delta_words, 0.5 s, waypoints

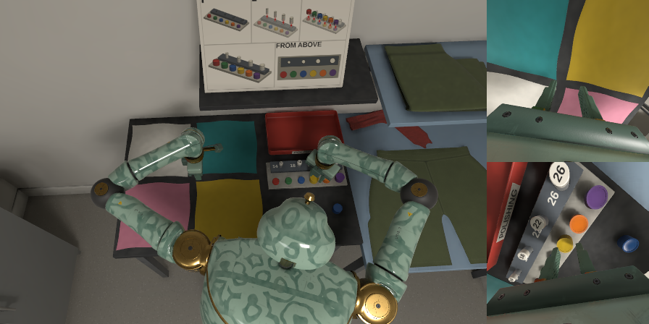R 284 1138 532, 0 100 1, 74 1 -67, 31. L -161 1100 534, 0 100 0, 5 0 -100, 43. Base. Camera 1197, 0 89 46, 100 0 0

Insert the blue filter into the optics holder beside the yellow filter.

R right 70 down 9 near 109 tipaway 0 open 20 L right 0 B500500500
